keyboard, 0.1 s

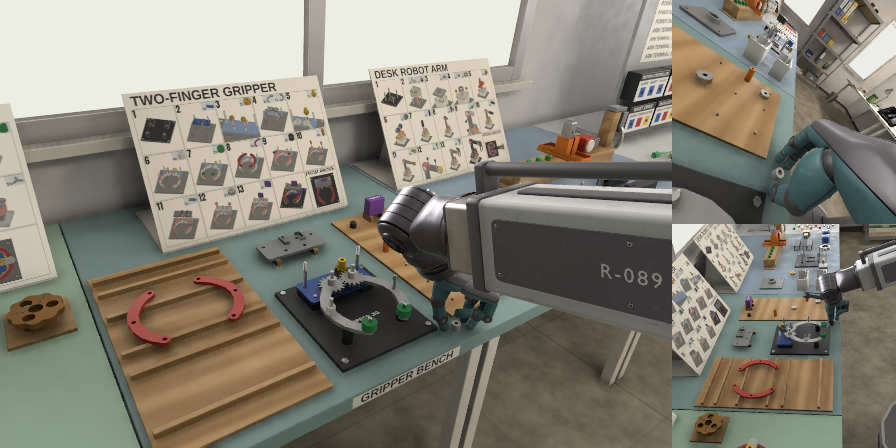R 211 501 619, 0 100 1, 95 0 32, 24, tips 15 28 122, 24 67 123, 6 67 123, -9 31 78, -18 32 70. Base. Camera 510, 2 48 88, 100 -5 0

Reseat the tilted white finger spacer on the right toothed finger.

> x6 thumb 0 5 0 index 0 -5 0 middle 0 -3 0
